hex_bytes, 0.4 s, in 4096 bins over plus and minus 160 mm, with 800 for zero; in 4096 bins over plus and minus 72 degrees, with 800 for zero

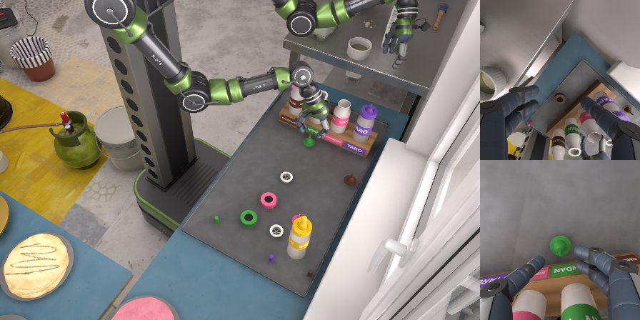R 244 1066 943, 0 100 0, -81 0 59, 41, tips 0 -30 145, 12 28 147, -12 28 147. L 510 875 1107, -3 100 2, 6 2 -100, 57, tips 0 37 145, 12 -37 146, -12 -37 146. Base. Camera 1137, -1 79 61, 100 1 0

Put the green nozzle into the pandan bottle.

8118079927FC8027F2AC48008008008008008008008008008008008008008008008AC800800800800800800800800800800800800
